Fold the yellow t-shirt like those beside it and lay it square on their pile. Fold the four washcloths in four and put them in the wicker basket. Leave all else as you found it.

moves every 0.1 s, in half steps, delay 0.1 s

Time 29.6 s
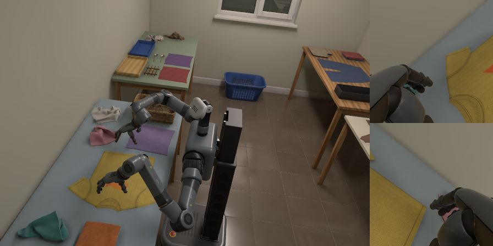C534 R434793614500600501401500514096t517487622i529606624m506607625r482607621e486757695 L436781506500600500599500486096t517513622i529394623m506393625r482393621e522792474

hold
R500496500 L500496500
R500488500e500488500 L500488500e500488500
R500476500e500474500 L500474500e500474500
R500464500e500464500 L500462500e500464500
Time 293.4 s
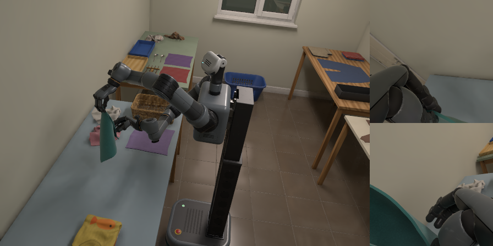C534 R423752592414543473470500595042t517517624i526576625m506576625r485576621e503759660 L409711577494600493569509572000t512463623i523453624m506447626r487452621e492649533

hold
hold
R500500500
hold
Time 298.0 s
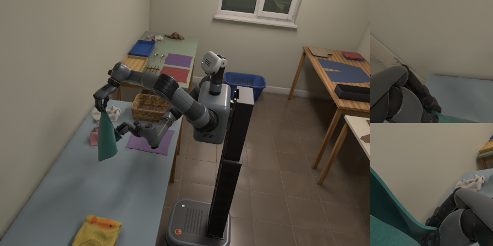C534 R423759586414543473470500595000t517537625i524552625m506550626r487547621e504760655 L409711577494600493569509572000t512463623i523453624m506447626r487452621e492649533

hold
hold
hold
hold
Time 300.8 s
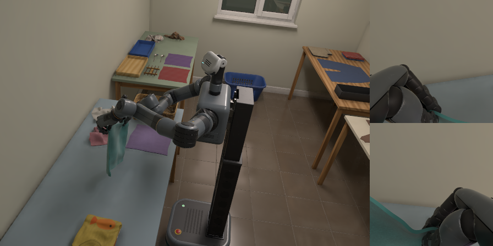C534 R432751604472593476413485546000t516537624i524552625m506550625r487547621e498747683 L420731559497591541599496516000t512463623i523453624m506448626r487452621e517678486

R503494508518480484500 L512538487514518502500
R503494506517482485500 L511538488514518502500
R503494506517484485500 L512538490511518503500
R503496506515484487500 L513538493511516503500
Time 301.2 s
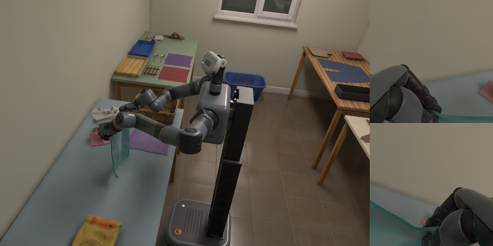C534 R433750606485598486406490532000t516538624i524552625m506550625r487547621e496743683 L423739557501587550600497502000t512463623i523453624m506448626r487452621e522682484

R503498503514484488500 L511534494511514503500
R503498503514486488500 L510532495510514501500
R501496501511486488500e489478500 L510530495508514500500
R500496500510488490500 L510528498508512500500
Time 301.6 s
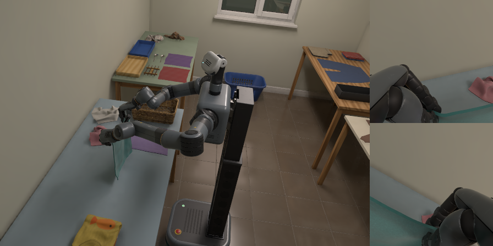C534 R434750607495600494402496520000t516538624i524552625m506550625r487547621e493739683 L425746556506583556600498492000t512463623i523453624m506448626r487452621e522683483

R501498501510490493500 L508524500507510501500
R501498501508492494500 L507518498506508503500
R501498501504494496500 L504510498
hold
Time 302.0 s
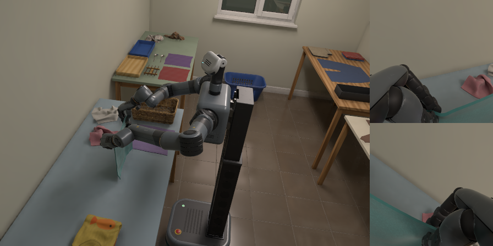C534 R434750607500600500401500514000t516538624i524552625m506550625r487547621e492736683 L427750555508580559599500486000t512463623i523453624m506448626r487452621e522683483

hold
R500500500
hold
R500500500
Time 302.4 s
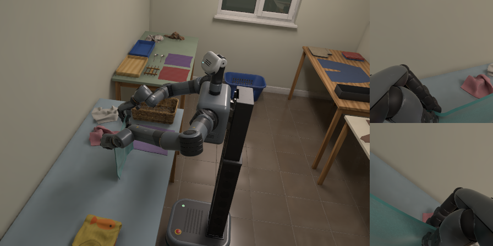C534 R434750607500600500401500514000t516538624i524552625m506550625r487547621e492736683 L427750556508581559599500486000t512463623i523453624m506448626r487452621e522683483

hold
hold
hold
hold
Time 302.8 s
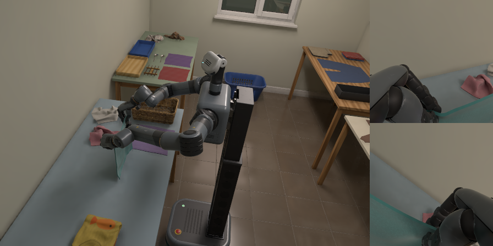C534 R434750607500600500401500514000t516538624i524552625m506550625r487547621e492736683 L427750556508581559599500486000t512463623i523453624m506448626r487452621e522683483

hold
hold
hold
hold
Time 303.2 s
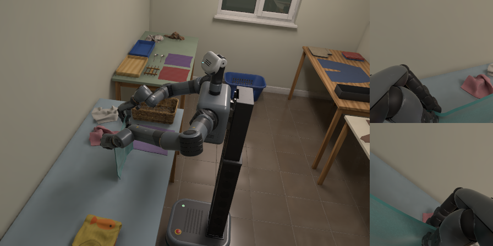C534 R434750607500600500401500514000t516538624i524552625m506550625r487547621e492736683 L427750556508581559599500486000t512463623i523453624m506448626r487452621e522683483

hold
hold
hold
hold
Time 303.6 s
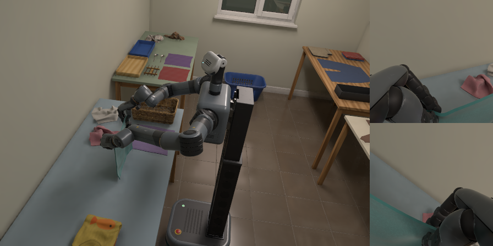C534 R434750607500600500401500514000t516538624i524552625m506550625r487547621e492736683 L427750556508581559599500486000t512463623i523453624m506448626r487452621e522683483

hold
R500512497 L500506497
R497526494 L497512494
R494536492 L496520493499502499500
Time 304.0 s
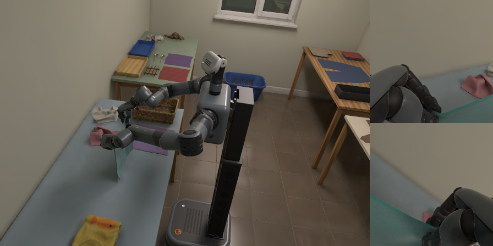C534 R434752607499600500401499514000t516538624i524552625m506550625r487547621e492737682 L426751555508581559599500486000t512463623i523453624m506448626r487452621e521683483

R493540490501502499500 L494524492
R488540492 L488528492
R483542492 L483532492
R470542494 L470536491
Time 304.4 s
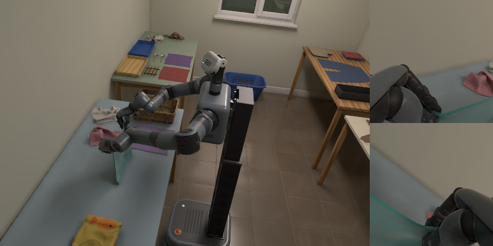C534 R431761604500600500401500515000t516538624i524552625m506550625r487547621e493740681 L424757553509581558599499485000t512463623i523453624m506448626r487452621e517682485

R457542496 L457540496
R450542500 L450544500
R449544501 L449546501
R451546506e497498492 L449546504
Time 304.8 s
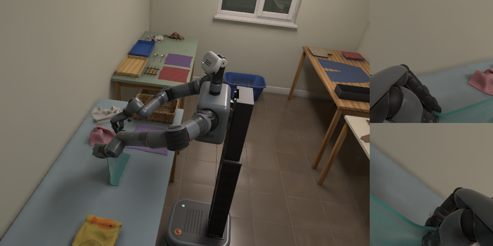C534 R421771604501600501401501515000t516538624i524552625m506550625r487547621e492741678 L414767553509581558599499485000t512463623i523453624m506448626r487452621e504684490

R452544507e497498492 L452546507
R451544508e495500487 L452546507
R451546508499500501500 L452546507
R451546508 L452546507
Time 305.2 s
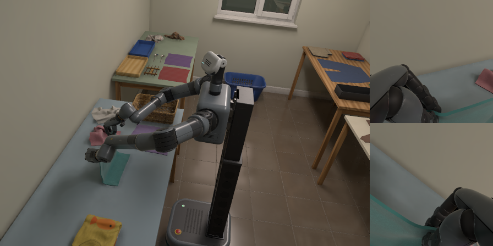C534 R411780606500600500401500515000t516538624i524552625m506550625r487547621e491740674 L403777554509581558599499485000t512463623i523453624m506448626r487452621e493692495

R452544507 L452544507
R454542508 L455542507
R456540508 L456542505
R459536508 L458538507501498501500
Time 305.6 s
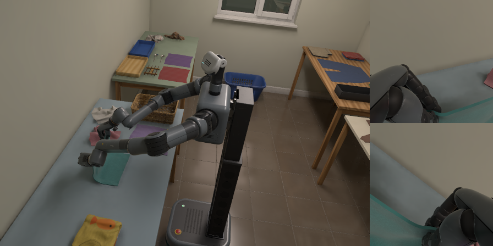C534 R400790607500600500401500515000t516538624i524552625m506550625r487547621e490741668 L393786555510581558599499485000t512463623i523453624m506448626r487452621e485703500

R461534507 L461534507
R465532505 L465532505
R469528504 L469528504
R473522505 L475524504
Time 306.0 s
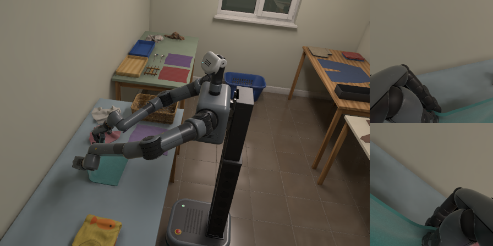C534 R393797608500600500401500515000t516538624i524552625m506550625r487547621e489740661 L385793557509581558599499485000t512463623i523453624m506448626r487452621e480712506

R479518505 L480518503
R489510503 L490512502
R497502500 L496502502
hold
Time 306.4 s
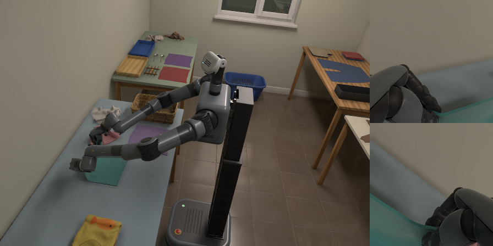C534 R390800609500600500401500515000t516538624i524552625m506550625r487547621e489739657 L383796557509581558599499486000t512463623i523453624m506448626r487452621e479716509

hold
hold
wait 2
R510500498502500504500 L511500497502500504500
R521500498502500510500 L524500495502500510500
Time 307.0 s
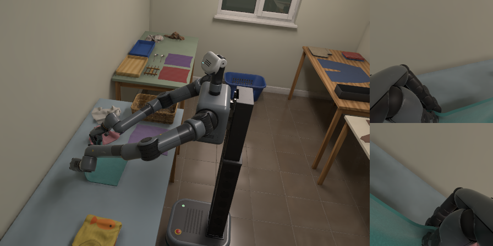C534 R390799609499600500401499515000t516538624i524552625m506550625r487547621e489740658 L383796557508581558599500486000t512463623i523453624m506448626r487452621e479716508

R532500498502500513500e513520545 L535500495502500513500
R537502496502498516500e515520548 L540498496503500517500
R541504495502498518500 L544502495503500520500
R544506495503498520500 L548504493503498520500
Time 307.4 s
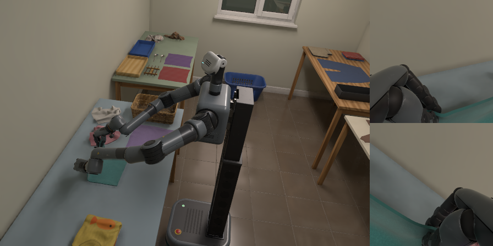C534 R396800608489599502402489514000t516538624i524552625m506550625r487547621e493745668 L390796556499581559598511486000t513463623i523453624m506448626r487452621e487715499

R547506494503500523500 L551506493505498521500
R549510494504500525500 L554506493506500525500
R551514493505498527500 L555512494506500528500
R551520493505498530500 L554518493505500530500
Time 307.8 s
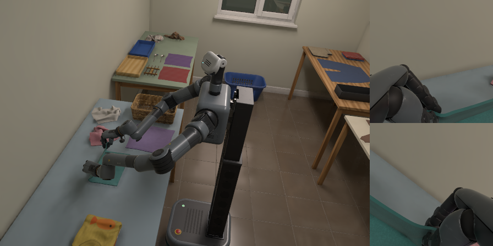C534 R406801607472596504405471513000t516538624i524552625m506550625r487547621e499752675 L400798555485578561595528487000t513463623i523453624m506448626r487452621e501724490

R548524493505498530500e527526515 L552522491505500530500
R548526493504500528500e524522509 L552524489505498530500e619628505
R545526493504500525500 L551526484505498527500e620624525
R545526493503498523500 L549528483503498523500
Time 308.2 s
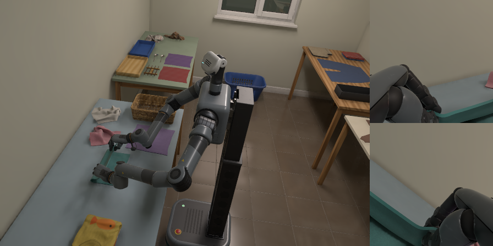C534 R416806605452587506413452512000t516538624i524552625m506550625r487547621e504757678 L411802554469571563587548488000t513463623i523453624m506448626r487452621e524748489

R542524493503498520500 L545526487503498520500
R541526495503500517500 L544526492505498518500
R535524498502500516500 L539526493503498517500
R531522499500500514500 L532524495502498516500
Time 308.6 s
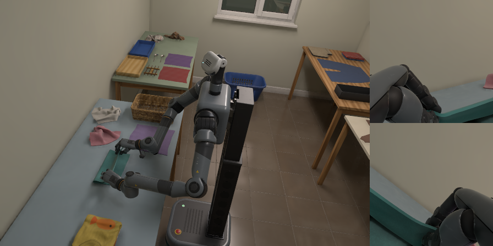C534 R425811604440580507421439510000t516538624i524552625m506550625r487547621e509761677 L421808552459565564579560490000t513463623i523453624m506448626r487452621e542764500

R525518499502500513500 L528520496502500513500
R520514499503500508500 L523516497503500508500
R511508500502500504500 L511508497502500504500
R503504500
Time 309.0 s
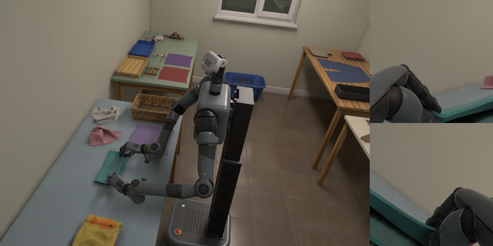C534 R430814603434574508426433509000t516538624i524552625m506550625r487547621e511764676 L426811551453560565574567491000t513463623i523453624m506448626r487452621e548770508

hold
hold
hold
R504500501t505533485i498481491m500489494 Lt508470487i499516492
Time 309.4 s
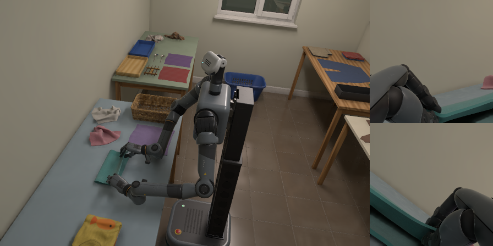C534 R429814603434574508426433509000t516538624i524552625m506550625r487547621e511764676 L426812551454560565574567491000t513463623i523453624m506448626r487452621e548770508

R508500500t503523490i499489495m500496496r500505500 L501500501t506479492i499507497m500506496r500495501
R508500500t501503497i501507500m500510500r499512500 Lt505498498i501492500m500492499r499490500
R508498500t500489499i501515499m500516499r498520500 Lt504511500i502482501m500486498r498478502
Rt500486500i501515499 L501496499t505514501i502482501m500488499r499484501
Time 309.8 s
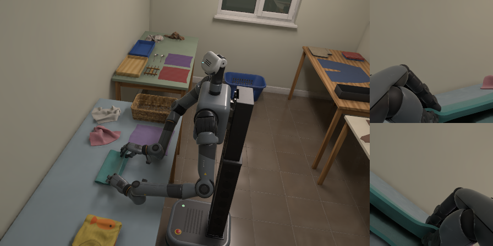C534 R431814603434574508426433509005t517537623i525558625m506559625r486559621e512764677 L426812551454560565574567491005t515464622i524445624m506440625r486441622e548770508

R504496498t500486501i501512500m500511500r499508500 L501494499t503514501i502484499m500490499r499490499
R504496498t500494500i500505500m500505500r500503500 L503496497t500506501i501493500m500496500
R507496498i500501500 L507496496t499501500i500498500
R513496498e496496504 L513496493
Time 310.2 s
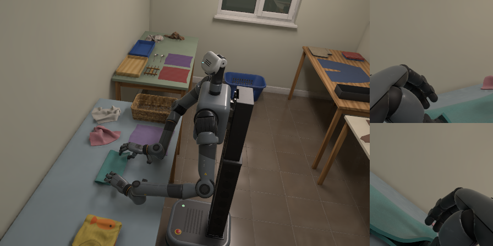C534 R432813603434574508426433509028t517525623i526569625m506569625r486568621e512764677 L427811551454560565574567491029t517476624i526430625m506431624r485431621e549769507

R517496497r500501500e499498504 L515494490t500499500
R521494498 L521494487
R525494496 L525494482
R530494495 L528492479
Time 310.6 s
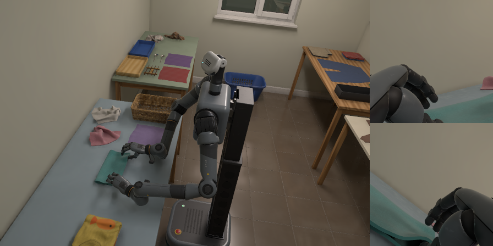C534 R437812602434574508426433509028t517525623i526569625m506569624r485569621e513764678 L431810548454560565574567491028t517475624i526431625m506431625r485431621e553768506

R532492495 L529488478
R530486495 L526484478e527484487
R527480495 L525482480e524482487
R520478497 L518476481e521484487
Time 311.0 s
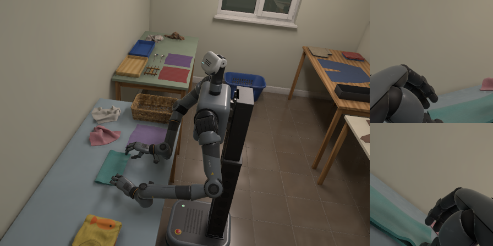C534 R443809601433574508426433509028t517525623i526569625m506569624r485569621e515765680 L437806543454560565574567491028t517475624i526431625m506431625r485431621e559765504

R514476500 L514476483e517486488
R506484500 L507484490e508490491
R501494499 Le503496497
hold
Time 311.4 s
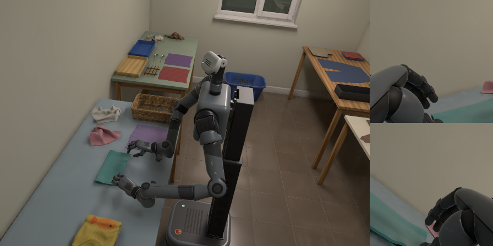C534 R445806601433574508426433509028t517525623i526569625m506569624r485569621e515765681 L439803541454560565574567491027t517475624i526431625m506431624r485431621e561762502

R500500500 L499500501
hold
Le505512515
Le509524534
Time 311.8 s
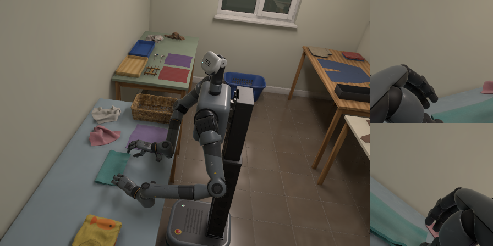C534 R445806601433574508426433509028t517525623i526569625m506569624r485569621e515765681 L439803541454560565574567491027t517475624i526431625m506431624r485431621e561763503

Le510528542
Rt500497500i500503500m500503500r500503500 Lt500502500i500498500m500498500r500498500e508526541
R499494499500496497500t500491500i501508500m500509500r499509500 L501496499499500499500t500507500i501493500m500493500r499493500e508516527
R496488499501490493500t500489500i501510500m500511500r499511500 L500492497496498499500m500493500e507504510
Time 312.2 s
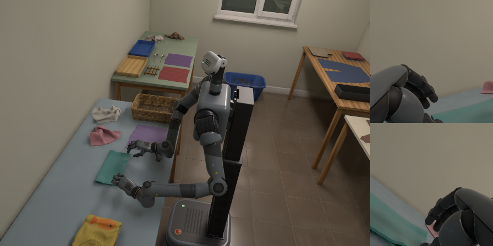C534 R445806601434575507426434508035t517521623i526572625m506572625r485573621e515765681 L439803541454561565574566491032t517478624i526428625m506429625r485428621e563769511

R494482497501488490500 L500490497494496497500e507492490
R494480497500486489500 L500488497494496495500e505484477
R494478497500484486500r500501500 L498486496493496493500e505476469
R491478497501482484500 L500486494491496492500e503472465
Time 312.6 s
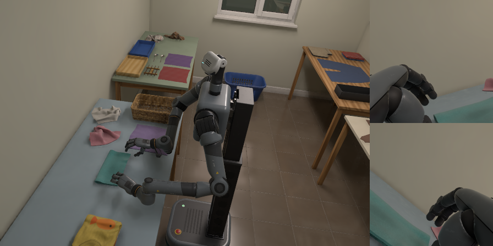C534 R444802600440580501420440500050t517513623i527579625m506580625r484580621e513761687 L439800540454565561577563490041t517482624i526424625m506424625r485424621e564765507

R490478496501482484500 L498484493491496492500e500466459
R489478495501480482500 L498484496491496492500e497460453
R487480493501478482500 L498484493488494492500e491448445
R486482495501476482500 L497482494490494493500e487440441
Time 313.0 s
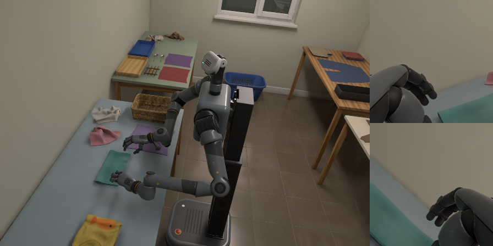C534 R442798599451587494414451487050t517513623i527580625m506580625r484580621e510754692 L438797538457572554581558488041t517482624i526424625m506424625r485424621e564757497

R484488493502476483500 L498482496491496492500e493462466
R483494492504474484500 L498482496490496490500e506498500
R483498489505470486500 L496480493488496492500
R480498489507468487500e472452509 L494482492488494492500
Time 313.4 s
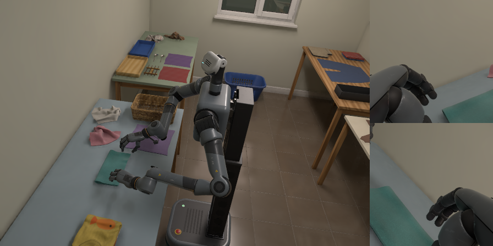C534 R439796597464593488413462468050t517513623i527580625m506580625r484580621e505747696 L438793537460578547585551486041t517482624i526424625m506424625r485424621e564753494

R478498488508468488500 L493484490487494490500
R476498488510468487500 L491482489487494490500
R476498485508468486500 L491484489487494490500
R474496484507468487500 L491484489487494490500
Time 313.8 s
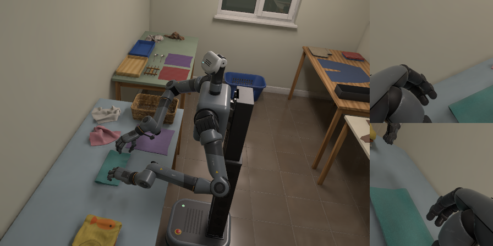C534 R434796594476596488421473445050t517513623i527580625m506580625r484580621e498735696 L436790534464585538589544486041t517482624i526424625m506424625r485424621e563759499

R477498484507468487500 L490484490487494490500
R474498484507468487500 L491486492487494490500
R474498484507468487500e454414459 L490486493487496490500
R476498485508468488500 L491486492487496490500
